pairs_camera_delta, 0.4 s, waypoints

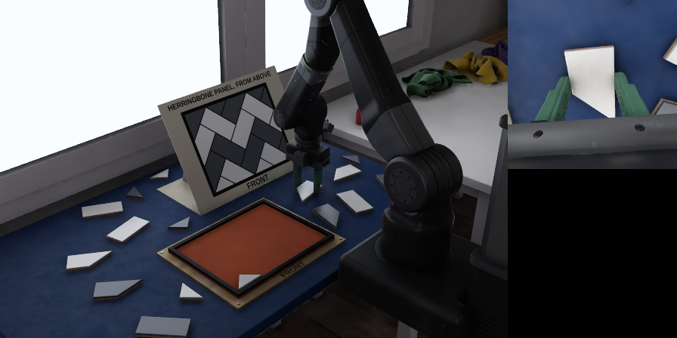R 145 44 1780, 2 88 47, 80 27 -53, 50. Base. Camera 903, -1 -88 -47

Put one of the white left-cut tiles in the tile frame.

position x=-5 y=-17 z=-24 rotation rx=+0.1 ry=-4.3 rz=-2.1 grip=-6 | base forward=+0 left=+0 turn_left=+0.0
